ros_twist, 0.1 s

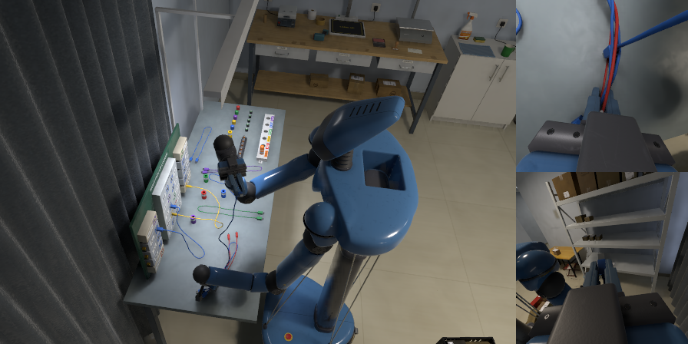R 378 184 715, -42 90 -9, 91 42 0, 15. L 489 178 17, -15 -31 -94, -90 44 0, 13. Base. Camera 240 1045 1686, 6 -70 -71, -99 -14 5

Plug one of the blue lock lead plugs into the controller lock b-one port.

right_twist: {linear: {x: 0.000, y: 0.000, z: 0.000}, angular: {x: 0.00, y: 0.00, z: 0.00}}
right_gripper: {position: 0.000}
left_twist: {linear: {x: 0.000, y: 0.000, z: 0.000}, angular: {x: 0.00, y: 0.00, z: 0.00}}
left_gripper: {position: 0.000}
cmd_vel: {linear: {x: 0.000, y: 0.000}, angular: {z: 0.00}}
